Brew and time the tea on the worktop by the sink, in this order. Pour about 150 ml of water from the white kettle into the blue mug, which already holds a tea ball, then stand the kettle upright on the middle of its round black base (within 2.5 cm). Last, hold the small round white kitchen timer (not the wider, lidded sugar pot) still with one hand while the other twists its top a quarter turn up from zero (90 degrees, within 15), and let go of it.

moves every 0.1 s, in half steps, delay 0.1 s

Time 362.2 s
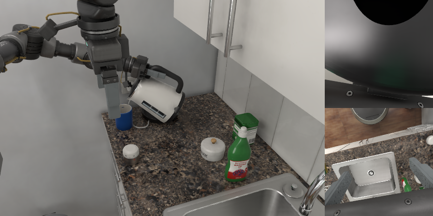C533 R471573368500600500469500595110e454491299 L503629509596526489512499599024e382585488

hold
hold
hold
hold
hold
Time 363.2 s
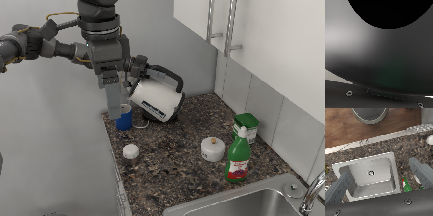C533 R471573368500600500469500595110e453491299 L502628508596525489512500599024e381585488

L499492496499500498500
hold
L497490495
hold
hold
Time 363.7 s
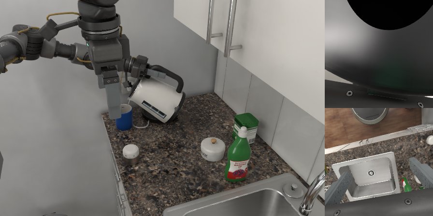C533 R471573368500600500469500595110e454491299 L502628508596525489512500599024e382586488

hold
L497490495
hold
hold
hold
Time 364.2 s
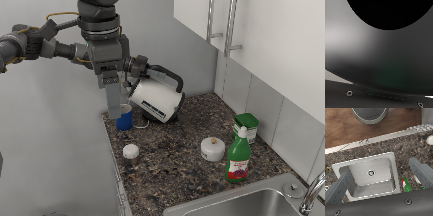C533 R471573368500600500469500595110e454491299 L502628508596525489512500599024e382586488

hold
hold
hold
L486486498499500487500
L473482501499500479500
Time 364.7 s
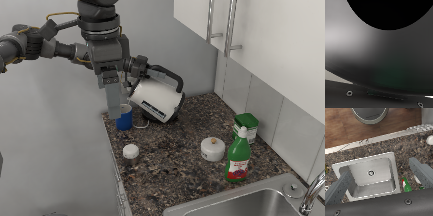C533 R471573368500600500469500595110e453491299 L502627508597522489512500599024e381586488

L466480503498500477500
L465476501497500479500
L469470500499500479500
L471470499499500479500
L476470498499500481500
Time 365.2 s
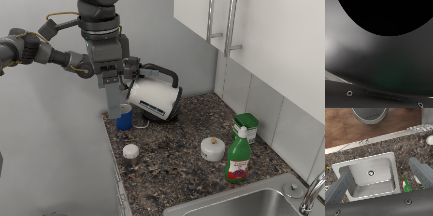C533 R471573368500600500469500595110e454491299 L495624510599505488512500599024e376589487

L478472496499500481500
L480474497498500483500
L480476497498500483500
L484480498500500485500
L488482497
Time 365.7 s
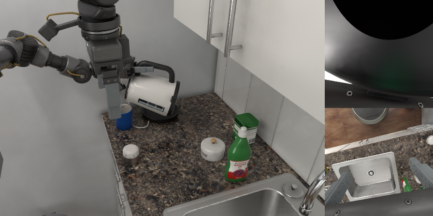C533 R471573368500600500469500595110e454491299 L490621510599494488512500599024e374591487

L495484497500500492500
hold
hold
L498488493500500494500
L497488495
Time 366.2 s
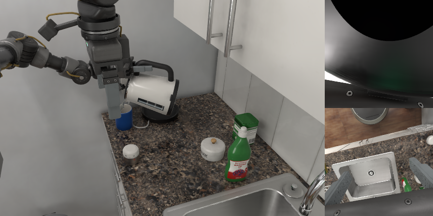C533 R471573368500600500469500595110e454491299 L490620510599493488512500599024e374592487

hold
hold
hold
hold
L500488494
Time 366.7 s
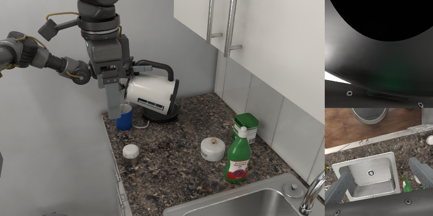C533 R471573368500600500469500595110e453491299 L490620510599492488512500599024e374592487

hold
hold
hold
hold
L497488495500500494500
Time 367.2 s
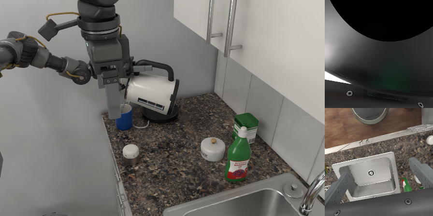C533 R471573368500600500469500595110e453491299 L490620510599492488512500599024e374592487

L495486497
L495486497500500492500
L493486496
L495488495500500492500
L495488495
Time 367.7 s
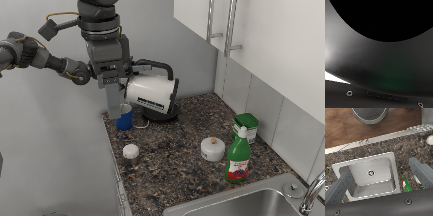C533 R471573368500600500469500595110e454491299 L489619510599490488512500599024e374592487

L495488495500500492500
L495488497
hold
L497488495
hold
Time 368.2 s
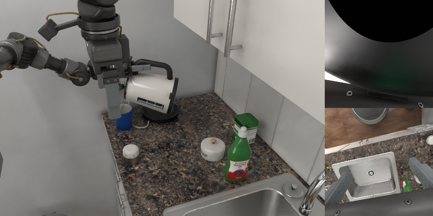C533 R471573368500600500469500595110e454491299 L488619511599489488512500599024e374593487

hold
hold
hold
L497490495498500493500
L497488495
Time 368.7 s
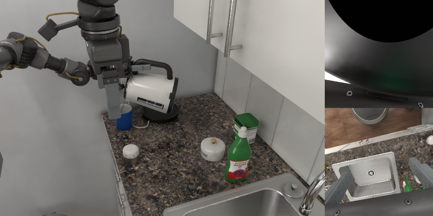C533 R471573368500600500469500595110e454491299 L488619510599489488512500599024e374593487

L495488495500500494500
hold
L495488495500498492500
L495488495
L495488497
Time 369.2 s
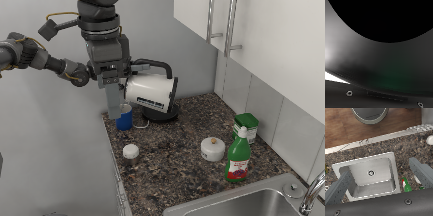C533 R471573368500600500469500595110e454491299 L487618510599487489511500599024e374593487

L495488497500502494500
Le506496502
hold
hold
hold
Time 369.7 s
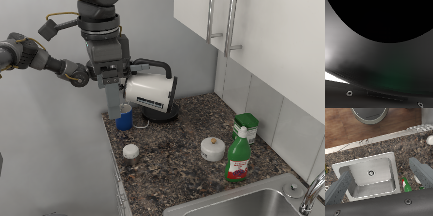C533 R471573368500600500469500595110e454491299 L487618511598486488512500599024e374593487

hold
hold
L520504493502500509500
L540518490503500521500
L553528489504500530500
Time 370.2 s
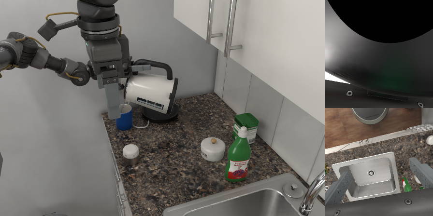C533 R471573368500600500469500595110e453491299 L491621510599495488512500599024e375591487

L553528487504500532500
L551524487504500532500e532470504
L546514489504500530500e536468503
L540508490504500530500e539472502
Re502498501 L535500493504500526500e537478500
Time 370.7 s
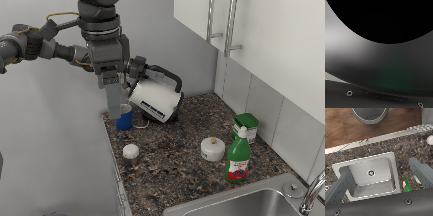C533 R471573368500600500469500595110e453491299 L503628509596527489512500599024e383584488

L521496491502500515500e525484500
Re498502499 L508494494e513496499
Le498498499
hold
hold
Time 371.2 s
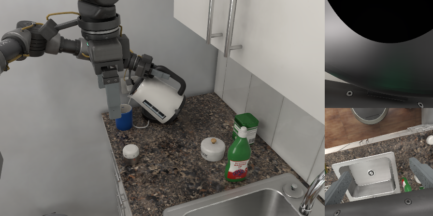C533 R471573368500600500469500595110e453491299 L506629508593534489512500599024e386582488

hold
hold
hold
hold
hold
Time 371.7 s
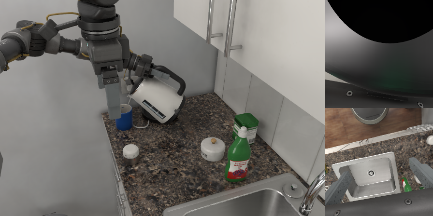C533 R471573368500600500469500595110e453491299 L506629508593534489512500599024e386582488

hold
hold
hold
hold
hold
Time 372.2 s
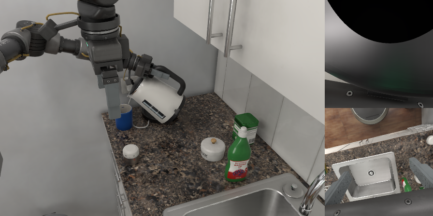C533 R471573368500600500469500595110e453491299 L506629508593534489512500599024e386582488

hold
L500494494502502509500
L502498492502504517500
L499496487505512522500
L494494484505520522500
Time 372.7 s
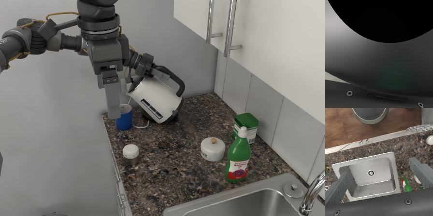C533 R471573368500600500469500595110e453491299 L506630508589544486515500599024e389580488

L485492479508526523500
L479492478508530523500
L477492479508532523500
L475490479508532523500
L475490479513532522500
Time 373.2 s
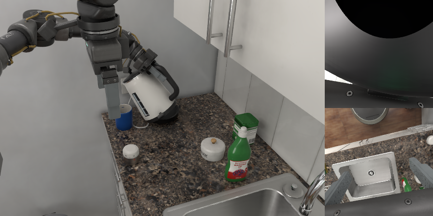C533 R471573368500600500469500595110e453491299 L502630503572562469540500592024e398571487

L475490479515532523500
L474490481517532523500
L474490483517530523500
L474492483519532524500
L473492485519532524500e576466464
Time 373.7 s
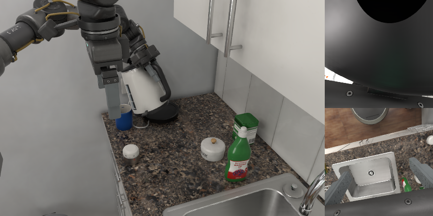C533 R471573368500600500469500595110e453491299 L496629500550577461563499578024e411562482

L473490485523532523500e577472460
Re501504498 L473490485523530521500e571470459
L473492485525530521500e558470460
L473490487526530519500e552470460
L478486490525528517500e547470463
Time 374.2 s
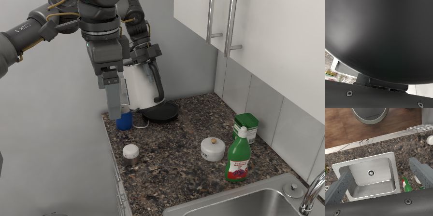C533 R471573368500600500469500595110e454491299 L491629497528589464582498558024e425557475

L481490493523524514500e542480466
L489490495520520511500e535480470
L493490496520518509500e530478473
L492490498518518509500e525476476
L492490498519518507500e520476478
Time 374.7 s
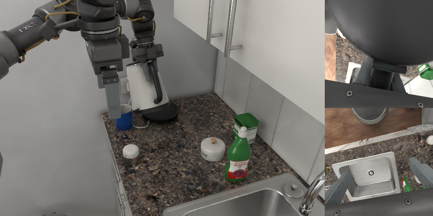C533 R471573368500600500469500595110e454491299 L489628496514595473591498542024e432553470

L492490498519518505500e517478482
L494488498519518505500e517478482
L496488499519520505500e519482482
L496490501520524503500e516484486
L497492505522528502500e511484489
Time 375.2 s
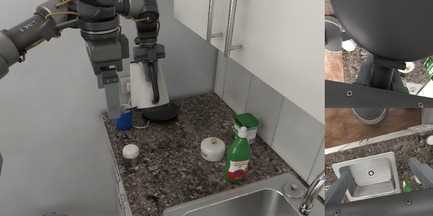C533 R471573368500600500469500595110e454491299 L488628497505599484597499524024e435551467

Re500500500 L497492510522530502500e509484490
L497492512525532500500e508484494
Re504494501 L498490514527534501500e499486498
L496494514527536499500
L498490514525534498500
